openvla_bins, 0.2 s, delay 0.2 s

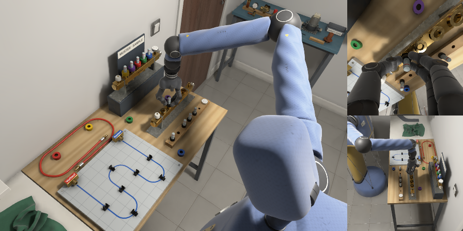R -28 -72 1378, -9 66 75, 97 -10 20, 13, tips 0 -18 176, 15 17 177, -15 19 178. Camera 1118, 9 -66 -75

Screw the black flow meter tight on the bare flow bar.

128 127 128 123 177 182 1 128 128 128 128 128 128 128 128 128
